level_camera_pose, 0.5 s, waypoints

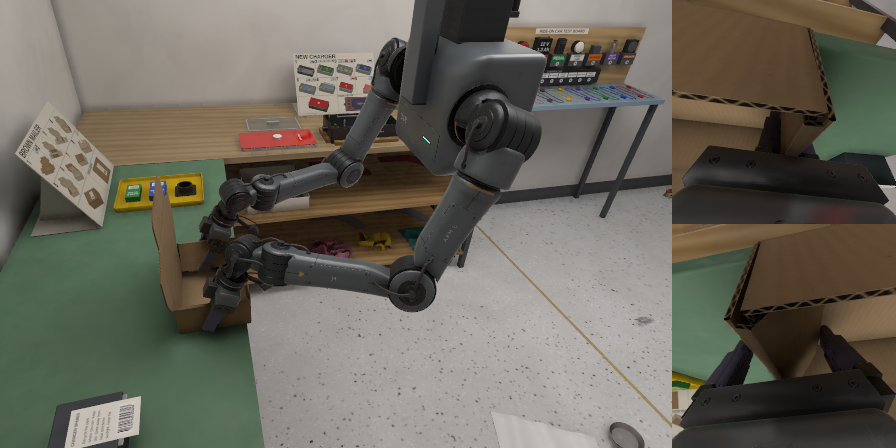R -325 779 966, -46 88 -8, 27 5 -96, 94. L -257 789 729, -43 89 -15, 26 -4 -96, 15. Base. Camera 1632, 3 56 83, 100 -5 0
R419695491454588492527505404094 L436697432457589485526496404015 B500500500

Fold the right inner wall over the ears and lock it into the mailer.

R419695492454588492527505404054 L436698432456588483526495404011
